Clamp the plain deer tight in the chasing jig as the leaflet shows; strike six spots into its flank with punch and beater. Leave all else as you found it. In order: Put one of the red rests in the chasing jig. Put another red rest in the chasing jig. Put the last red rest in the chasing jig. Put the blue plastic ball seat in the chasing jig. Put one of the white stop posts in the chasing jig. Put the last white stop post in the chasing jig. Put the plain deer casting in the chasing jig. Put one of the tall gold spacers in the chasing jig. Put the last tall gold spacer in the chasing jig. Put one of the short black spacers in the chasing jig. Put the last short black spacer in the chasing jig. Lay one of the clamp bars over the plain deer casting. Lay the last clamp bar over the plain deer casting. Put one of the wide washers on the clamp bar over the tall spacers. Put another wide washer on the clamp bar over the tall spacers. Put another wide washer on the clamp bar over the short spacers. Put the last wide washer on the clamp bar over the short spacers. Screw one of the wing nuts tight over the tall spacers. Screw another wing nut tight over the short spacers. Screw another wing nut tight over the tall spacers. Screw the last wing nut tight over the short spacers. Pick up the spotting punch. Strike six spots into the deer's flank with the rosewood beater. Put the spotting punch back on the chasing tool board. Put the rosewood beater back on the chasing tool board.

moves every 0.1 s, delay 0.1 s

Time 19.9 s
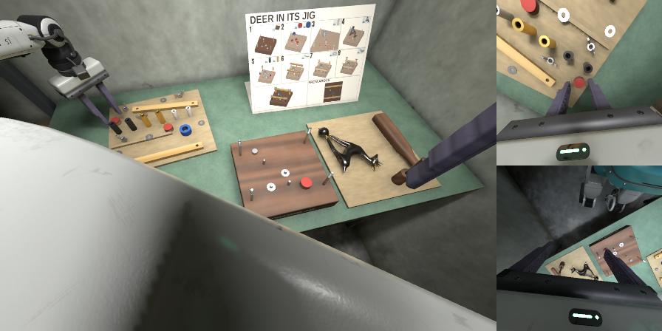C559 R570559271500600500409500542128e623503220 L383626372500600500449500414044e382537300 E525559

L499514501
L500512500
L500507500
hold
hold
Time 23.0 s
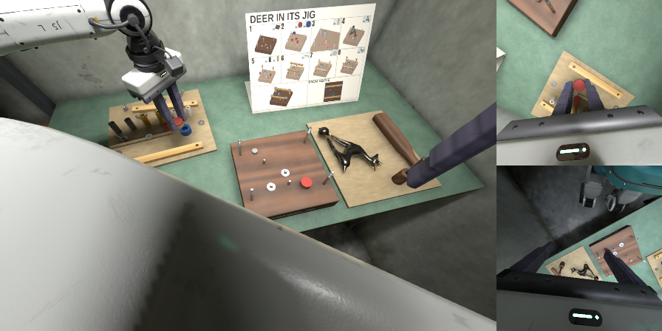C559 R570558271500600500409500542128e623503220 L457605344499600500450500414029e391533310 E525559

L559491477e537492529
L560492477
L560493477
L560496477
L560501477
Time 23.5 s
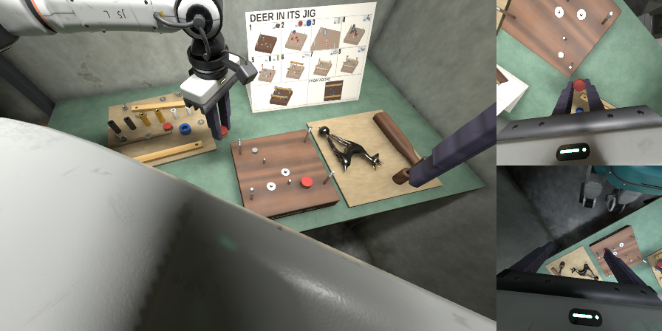C559 R570557271500600500409500542128e623502220 L490600331499600500450500413029e416529326 E525559

L559507477500499499500
L557516478
L555523479
L548526481e552511502
L539527485500500499500
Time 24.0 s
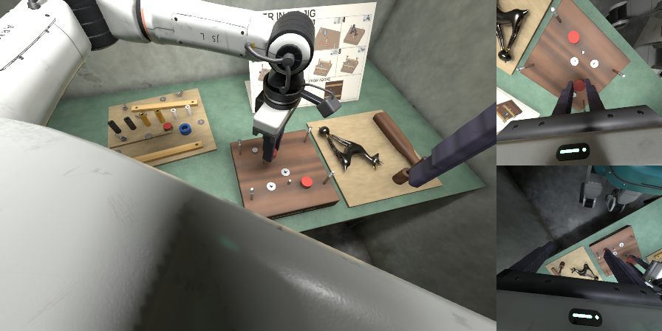C559 R570558271500600500409500542128e623502220 L520609319499600500451500413029e447533331 E525559

L524525492
L510523497
L502514500
hold
hold
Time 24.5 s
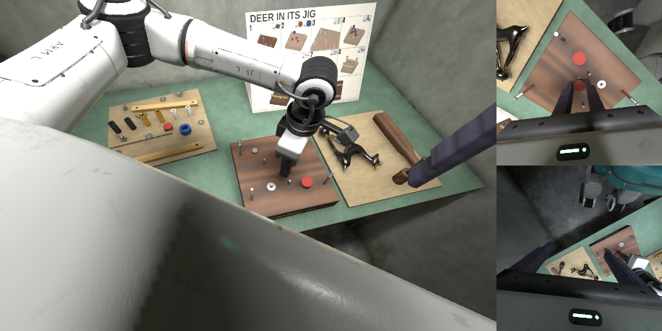C559 R570558271500600500409500542128e623502220 L527619317500600500451500413029e454538331 E525559

L500500500
L500500500
hold
L500502501
L500504501
L500506500
L500507500
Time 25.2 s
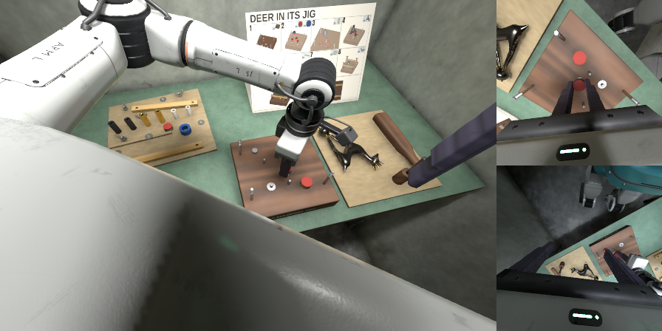C559 R570558271500600500409500542128e623502220 L527620317500600500451500413029e454539331 E525559

L500507500
L500504500
hold
hold
L500502500500500500510
L500502500500500500508
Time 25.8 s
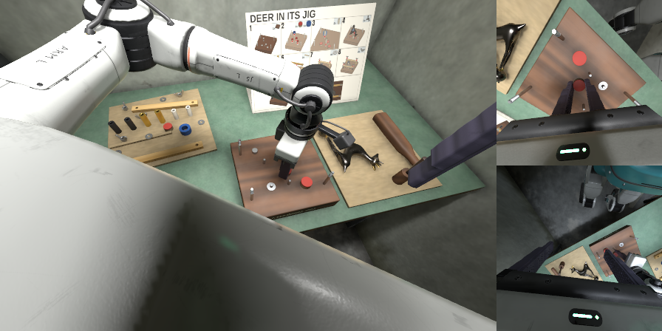C559 R570558271500600500409500542128e623503220 L527622317500600500451500413029e454540331 E525559

hold
hold
L499493500
L499481501
L490472506500493500507
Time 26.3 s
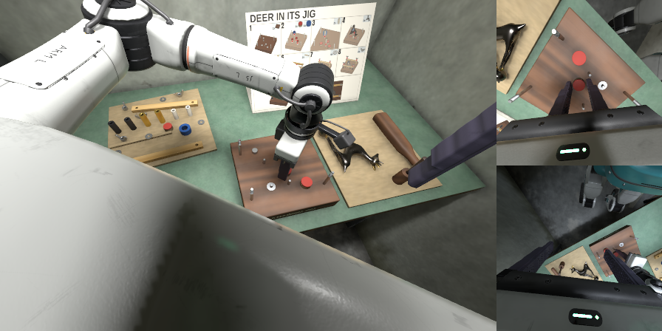C559 R570558271500600500409500542128e623502220 L527618317500600500451500413037e454538331 E525559

L474468513500480500500
L461468519500470500500
L453472523499465501500
L450479525499463501500
L447486527500463500500e447492490
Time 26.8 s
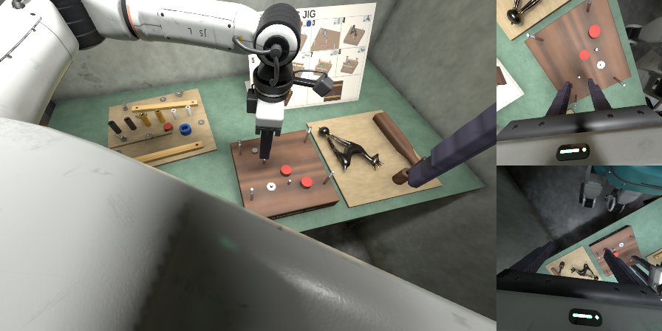C559 R570558271500600500409500542128e623503220 L506603327500600500504500400044e431531330 E525559

L445494528500463500500e448495486
L444500529500463501500e452500483
L445506528500463501500e454504480
L446510528500463501500e459505479
L446513527500463501500e463505478
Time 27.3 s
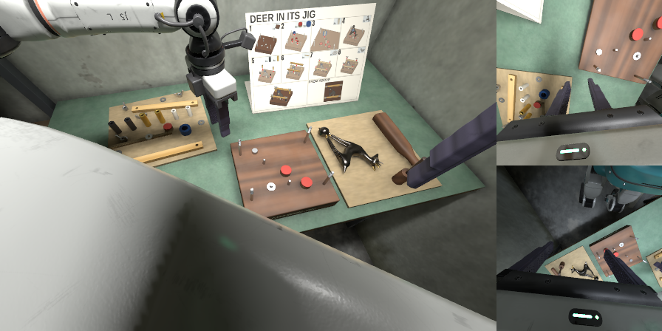C559 R570558271500600500409500542128e623503220 L476604343500600500568500427044e404531320 E525559

L446515527500463501500e468504478
L446515528500464500500
L446514528500464500500
L447515527500464501500
L448515526501464501500
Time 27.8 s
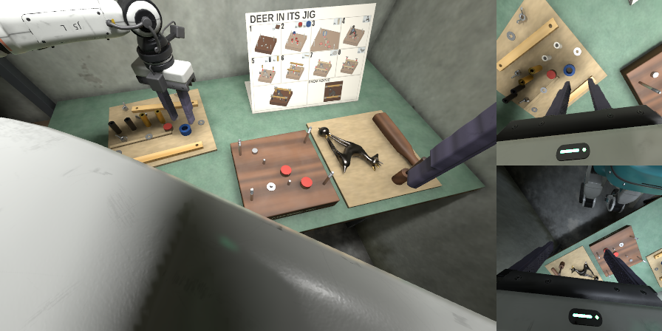C559 R570558271500600500409500542128e623503220 L446612357501600499599499488044e390534309 E525559

L457517522501470501500
L471521516501479501500
L484524509500489501500
L493523504500496500500
L498517501
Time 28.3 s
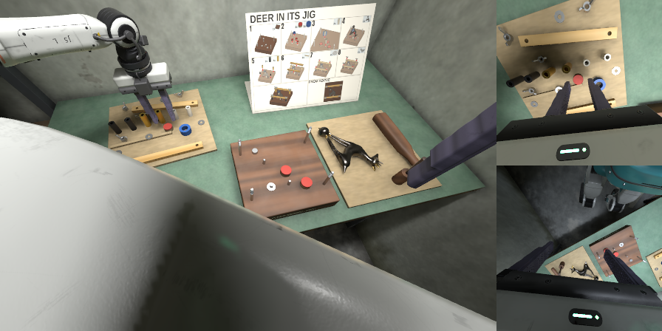C559 R570558271500600500409500542128e623503220 L432623365500600499597500523044e388537307 E525559

L500508499
hold
hold
hold
L499506501500496500500
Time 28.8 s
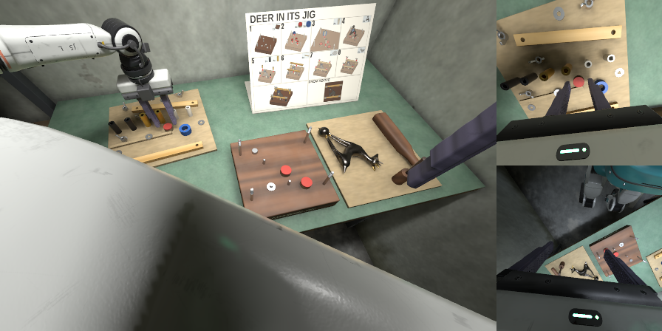C559 R570558271500600500409500542128e623503220 L432626365500600500597500522044e388537307 E525559

L498512501500493500500
L499514500500495500500
L500512500
L500508500
hold
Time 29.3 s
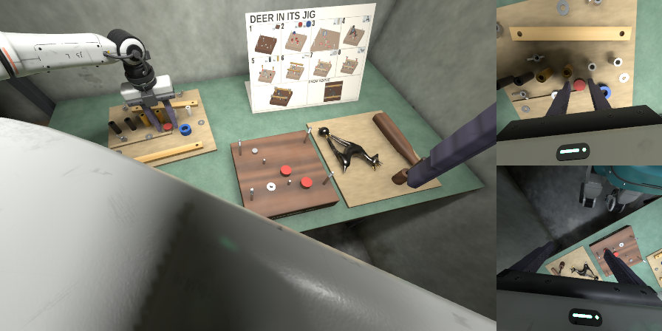C559 R570558271500600500409500542128e623503220 L431632365500600500596500529044e389539308 E525559

hold
L500499500500500500460
L500499500500500500460
L500500500500500500460
L500500500500500500470
hold
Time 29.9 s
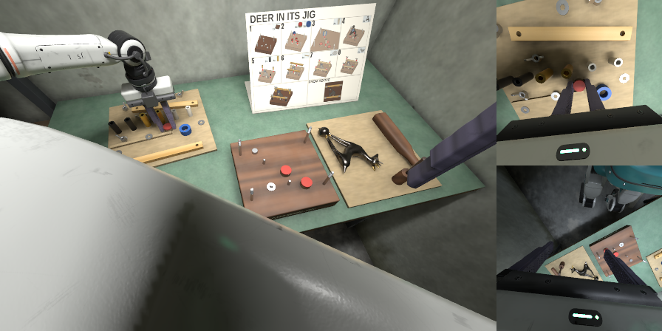C559 R570558271500600500409500542128e623503220 L431632365500600500596500529029e389539308 E525559

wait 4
L500488500
L501475499
L505464497e495489496
L511461492e495488496
L525467482
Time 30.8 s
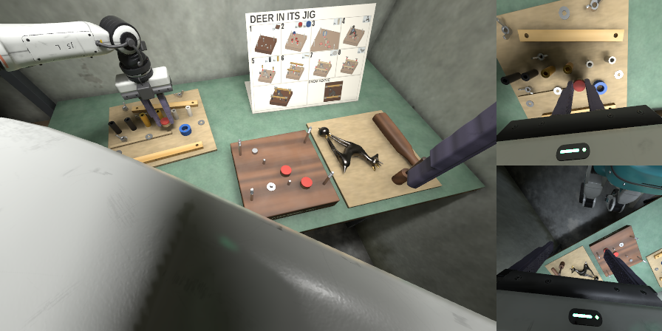C559 R570558271500600500409500542128e623503220 L433620364500600500596500529029e387535306 E525559

L539478472
L547484467
L549486466
L549487466
L550487465e522495519
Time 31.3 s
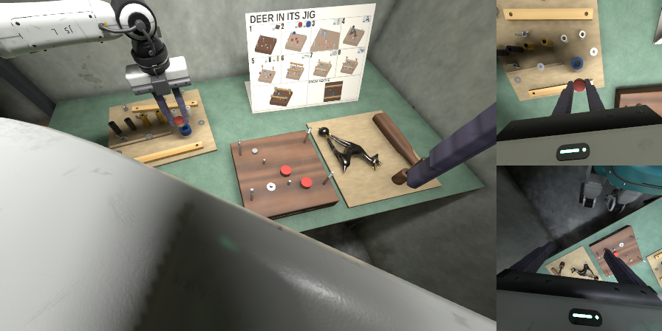C559 R570558271500600500409500542128e623503220 L455608348500600501596500529029e392534311 E525559

L550487465e527493521
L549487466e530493522
L549488466e537493523
L549491466
L549499465
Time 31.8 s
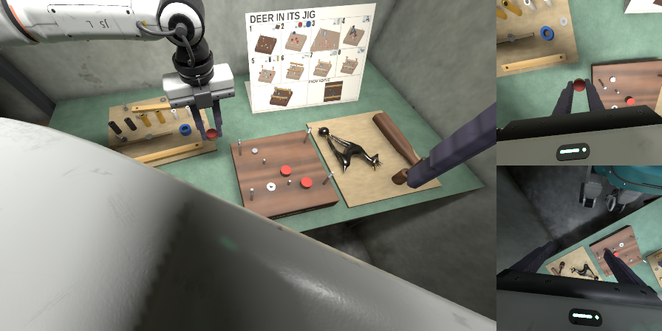C559 R570558271500600500409500542128e623503220 L482602329499600500596500529029e410530323 E525559

L549507466
L548516467
L546524468
L541526471
L535525475e542510503
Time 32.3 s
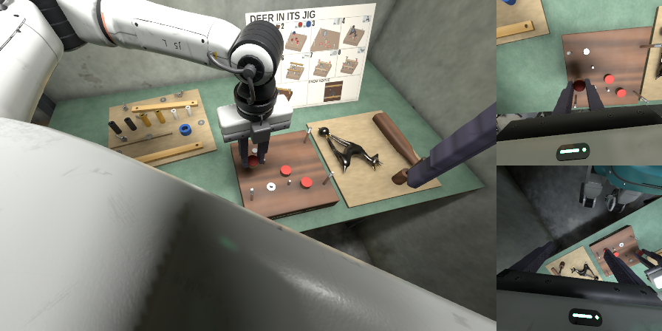C559 R570558271500600500409500542128e623503220 L508609311499600500596501529029e439535331 E525559

L522523485e528509500
L510520494e513511499
L503512498
hold
hold
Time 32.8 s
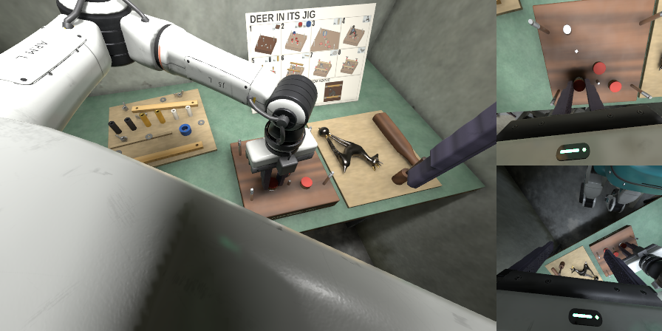C559 R570558271500600500409500542128e623503220 L517619306500600500596500529029e447538331 E525559

hold
L499500500
L499501500
L499504500
L500507500
L500508501
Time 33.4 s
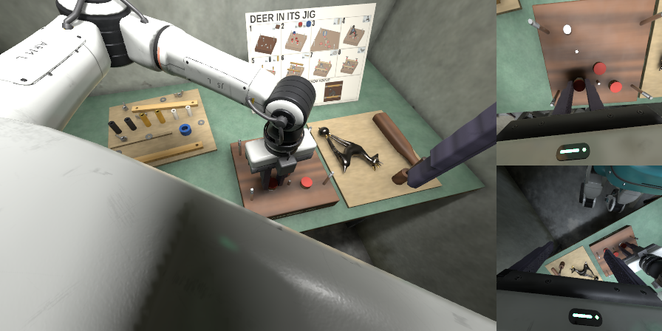C559 R570558271500600500409500542128e623503220 L516620306500600500596500529029e447539331 E525559

L500507500
hold
hold
L500501500500500500510
L500501500500500500508
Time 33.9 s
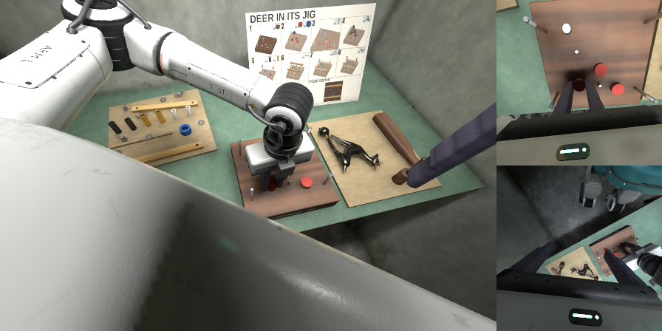C559 R570558271500600500409500542128e623503220 L516622306500600500596500529029e447540331 E525559

hold
hold
L500498500
L499487500
L496475503500501500515
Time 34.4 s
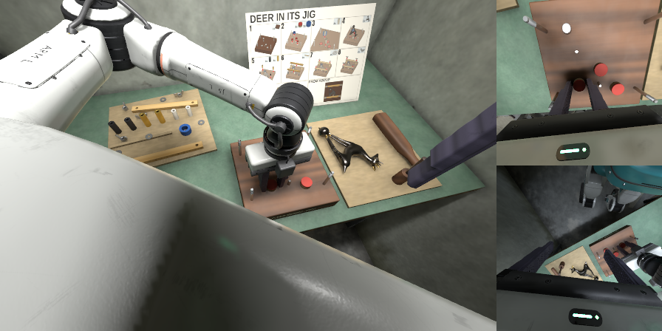C559 R570558271500600500409500542128e623503220 L516620306500600500596500529037e446539331 E525559

L484468514500505500500
L469467525500509500500
L460470533500511500500
L455475536500512501500
L453484538500512501500
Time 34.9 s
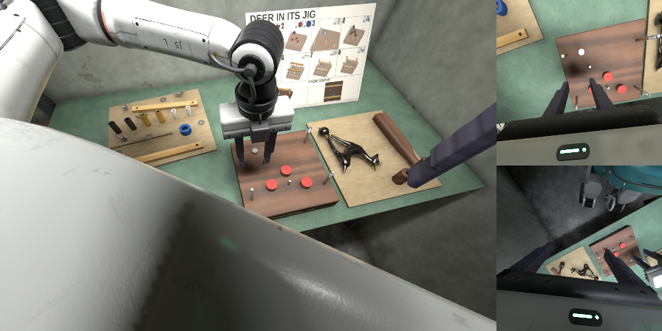C559 R570558271500600500409500542128e623503220 L499603320500600500599499513052e425531329 E525559

L451494539500512501500
L451504540500512501500e455500481
L451511540500513500500
L452517540500513500500
L453522538501512501500
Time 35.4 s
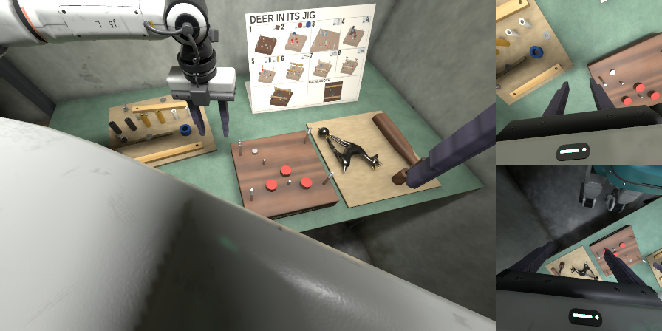C559 R570558271500600500409500542128e623503220 L473606341501600499600499490052e401533318 E525559

L454524538501512501500
L455524537501512500500
L458524535501512500500
L463523530501510501500
L477522519501506501500
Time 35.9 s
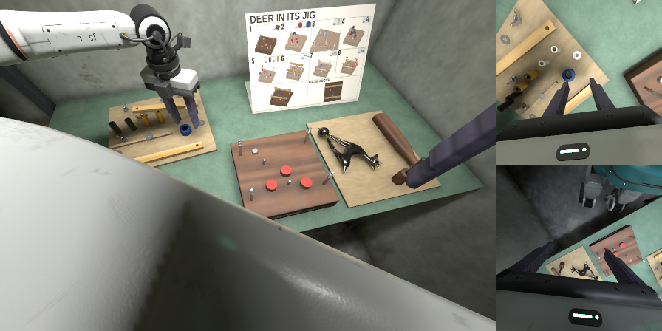C559 R570558271500600500409500542128e623503220 L449619360500600500595500470052e393537312 E525559

L490520509501503500500
L498512502
hold
L501500500
hold
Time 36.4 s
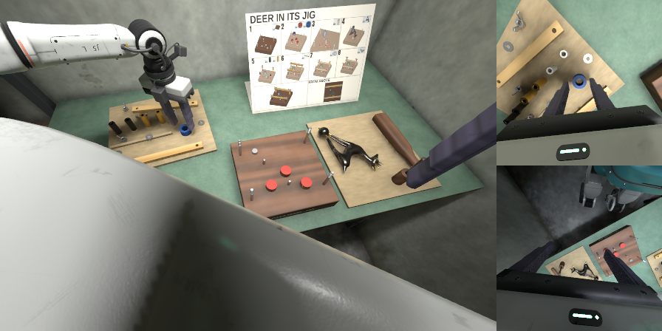C559 R570558271500600500409500542128e623503220 L446625362500600500594500467052e393538312 E525559

L501501500
L501507500e503498503
L501513500
L500515501
L500514500
L500508500
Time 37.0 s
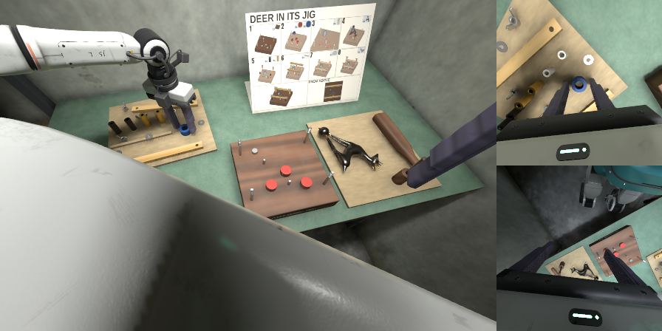C559 R570558271500600500409500542128e623503220 L447631362500600500594500467052e395539313 E525559

L500503500
hold
L500500500500500500460
L500500500500500500460
L500500500500500500460
L500500500500500500462
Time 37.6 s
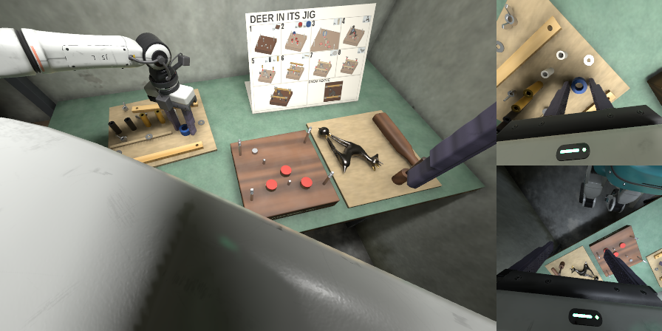C559 R570558271500600500409500542128e623503220 L447632362500600500594500467037e395539314 E525559

hold
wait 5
L503488498
L509477495
L525471489
L540470482499501500500
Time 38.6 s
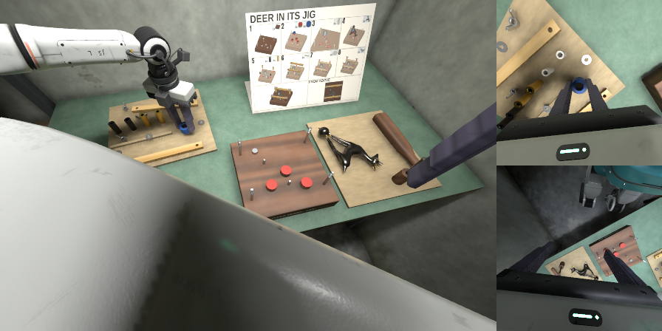C559 R570558271500600500409500542128e623503220 L450625361500600501595500467037e395537314 E525559

L548469477
L550468476
Re500500500 L550469476500501500500e527488517
L550470476e532486518
L552474475
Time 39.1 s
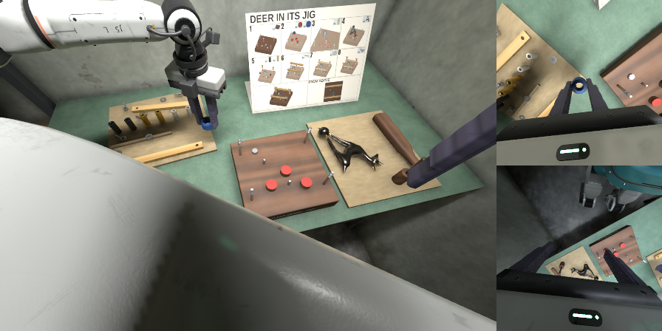C559 R570558271500600500409500542128e623503220 L476608348500600501594501466037e408532323 E525559

L553480475499501500500
L551491475
L546501478
L532513485
L518523492
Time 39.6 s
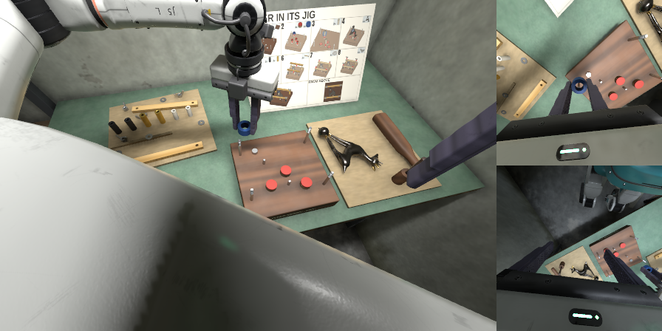C559 R570558271500600500409500542128e623503220 L503602336499600500594501465037e429531330 E525559

L507528497
L501529499
L500526500e501509500
L500522500
L500513500
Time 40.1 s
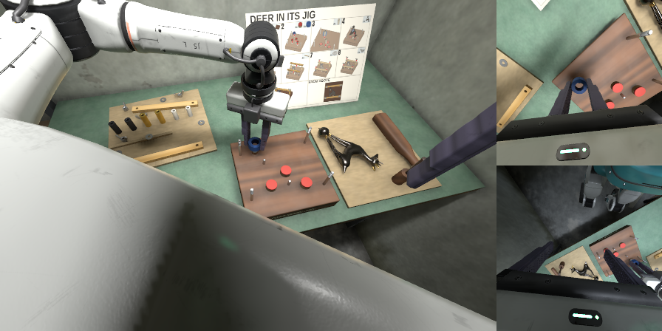C559 R570558271500600500409500542128e623503220 L506617335500600500594500465037e432537330 E525559

hold
hold
hold
L500501501
L500502501
L500504501
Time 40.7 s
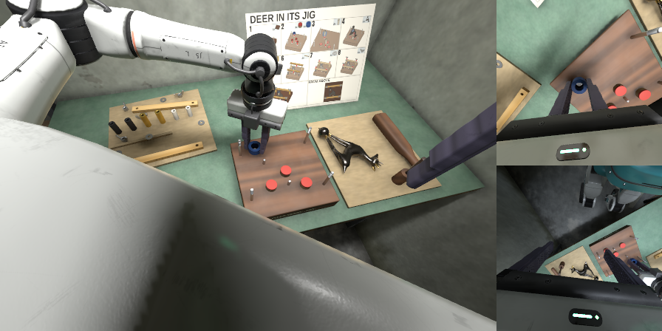C559 R570558271500600500409500542128e623503220 L506619335500600500594500465037e432538330 E525559

L500506500
L500507500
L500507500
L500504500
hold
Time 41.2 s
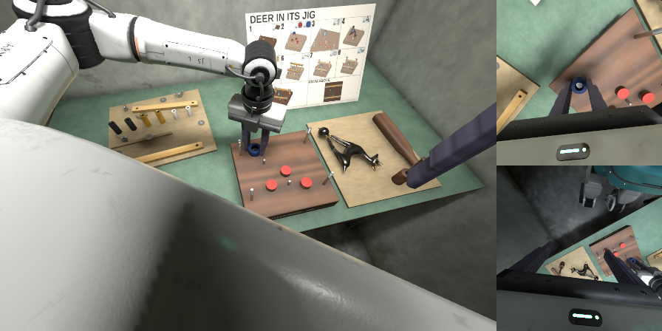C559 R570558271500600500409500542128e623503220 L506623335500600500594500465037e432539330 E525559

hold
L500501500500500500510
L500501500500500500509
hold
hold
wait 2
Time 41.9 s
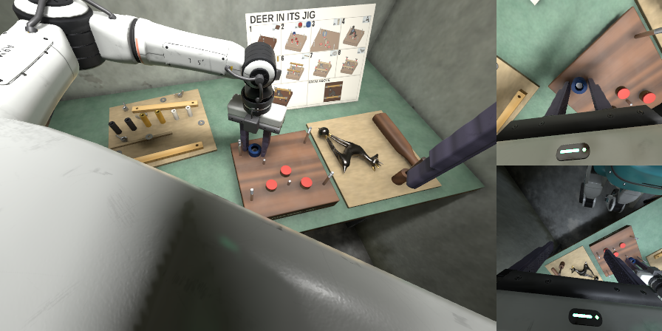C559 R570558271500600500409500542128e623503220 L505623335500600500594500465046e432539330 E525559

L500493500
L500482500
L500469501
L499459501
L491459507500500500484
